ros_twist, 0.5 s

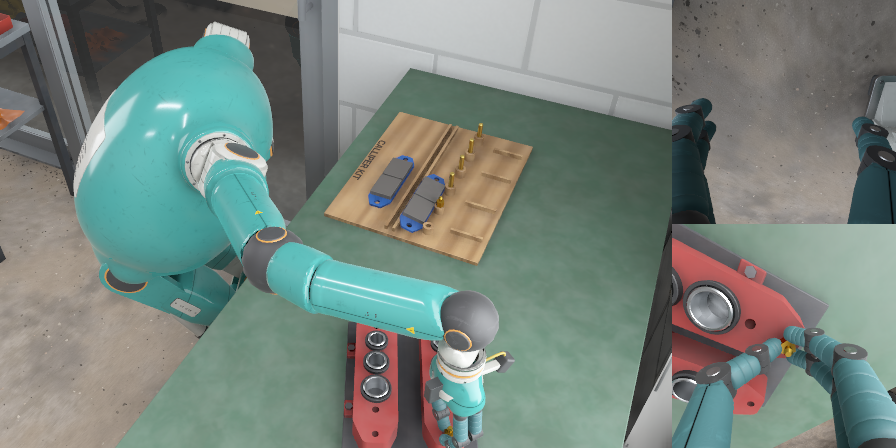R 398 -728 917, 0 -1 -100, 36 -93 1, 1, tips 0 -10 144, 12 8 146, -12 9 146. L 85 353 217, 0 1 -100, 0 -100 -1, 126, tips 0 75 145, 12 -74 147, -12 -74 147. Base. Camera 191 -1252 1812, 7 73 -68, 100 -10 0

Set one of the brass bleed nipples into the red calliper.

right_twist: {linear: {x: 0.007, y: 0.000, z: 0.000}, angular: {x: 0.00, y: 0.00, z: -2.08}}
right_gripper: {position: 0.000}
right_thumb: {thumb_x: 0.000, thumb_y: 0.000, thumb_z: 0.000}
right_index: {index_x: 0.000, index_y: 0.000, index_z: 0.000}
right_middle: {middle_x: 0.000, middle_y: 0.000, middle_z: 0.000}
left_twist: {linear: {x: 0.000, y: 0.000, z: 0.000}, angular: {x: 0.00, y: 0.00, z: 0.00}}
left_gripper: {position: 0.126}
left_thumb: {thumb_x: 0.000, thumb_y: 0.000, thumb_z: 0.000}
left_index: {index_x: 0.000, index_y: 0.000, index_z: 0.000}
left_middle: {middle_x: 0.000, middle_y: 0.000, middle_z: 0.000}
cmd_vel: {linear: {x: 0.000, y: 0.000}, angular: {z: 0.000}}
